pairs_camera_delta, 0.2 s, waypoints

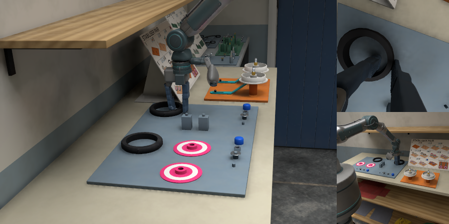R 54 -13 1527, 5 94 33, 97 3 -23, 30. Base. Camera 536, -5 -94 -34

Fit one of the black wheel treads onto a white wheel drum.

position x=+0 y=+0 z=+1 grip=-30 | base forward=+0 left=+0 turn_left=+0.0
